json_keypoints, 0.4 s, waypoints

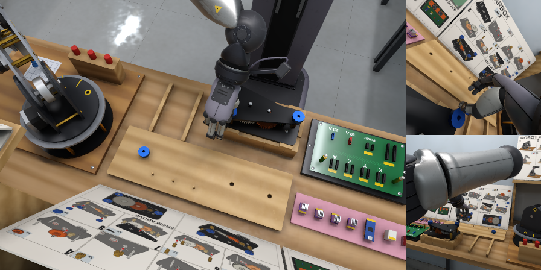R 533 -74 99, 0 0 -100, 98 -18 0, 29, tips 17 21 104, 20 63 105, 5 63 105, -8 34 55. Base. Camera 809 -19 661, -39 -14 -91, -31 95 -2
{"arm": {"points": [533.7, -74.2, 218.7, 509.2, -69.5, 98.8, 557.6, -78.4, 98.7], "thumb": [17.1, 20.9, 104.1], "index": [20.1, 62.5, 105.2], "middle": [5.4, 63.0, 104.9], "ring": [-8.2, 33.9, 55.4]}, "base": [0.0, 0.0, 0.000]}

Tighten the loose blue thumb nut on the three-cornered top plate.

{"arm": {"points": [508.5, -78.2, 218.0, 479.8, -72.9, 98.1, 536.3, -83.1, 97.9], "thumb": [9.2, 12.3, 104.0], "index": [20.1, 63.1, 105.2], "middle": [5.5, 63.0, 104.8], "ring": [-8.2, 33.9, 55.5]}, "base": [0.1, -0.1, 0.000]}
